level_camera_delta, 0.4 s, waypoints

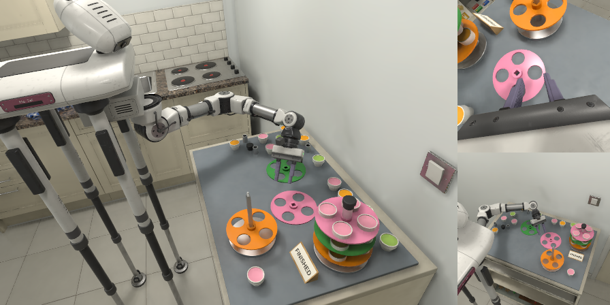R 125 715 803, -27 76 -59, -91 -1 41, 40. Base. Camera 808, -7 58 81, 99 11 0

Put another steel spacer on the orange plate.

R582492643510451498500 B500500500
